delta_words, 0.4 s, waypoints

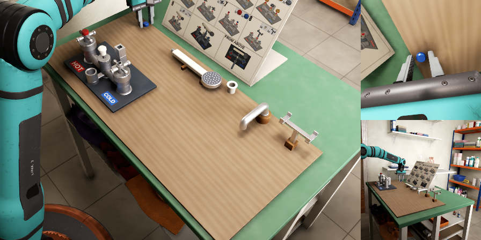R -118 767 1072, 0 100 0, -85 0 -53, 32. Camera 790, 1 78 63, 100 -1 0

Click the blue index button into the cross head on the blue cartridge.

R left 1 up 9 near 1 close 22
